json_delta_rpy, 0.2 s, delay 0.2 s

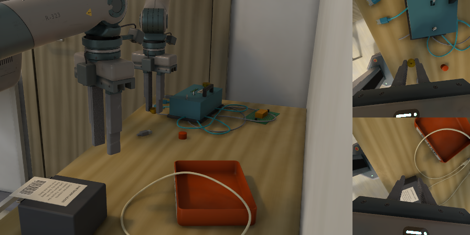R 561 -186 143, -1 0 -100, 89 -46 -1, 42. L 457 287 54, 0 0 -100, 99 -12 0, 25. Base. Camera 944 -843 466, -32 88 -34, 94 35 2

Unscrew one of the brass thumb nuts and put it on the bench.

{"left": {"position": {"x": 0.1, "y": -0.1, "z": -7.2}, "rotation": {"roll": 0.0, "pitch": 0.0, "yaw": -0.3}, "grip": 0.15}}
